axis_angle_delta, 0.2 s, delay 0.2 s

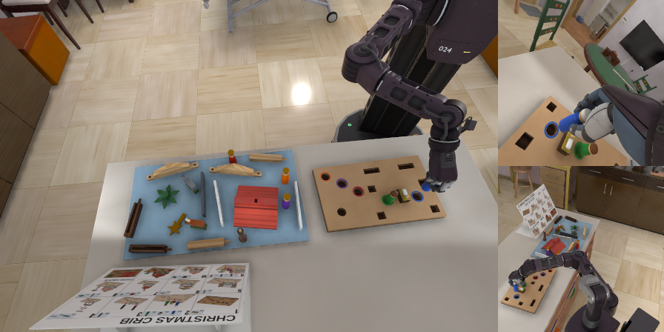R 573 -25 871, 0 0 -100, 92 39 0, 16, tips 13 25 104, 20 54 105, 5 54 105, -8 35 48, -18 34 44. Base. Camera 1028 -371 1597, -44 -20 -87, -30 95 -7

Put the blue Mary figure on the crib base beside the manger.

position: -0.1 0.5 -4.6; rotation: 0.20 0.01 0.98 0.9; gripper: 0.1; thumb: 0.2 1.9 -0.6; index: -0.1 -1.0 -0.3; middle: -0.1 -0.9 -0.4; ring: 0.0 0.0 0.0; little: 0.0 0.0 0.0
base: 0.0 0.0 0.0
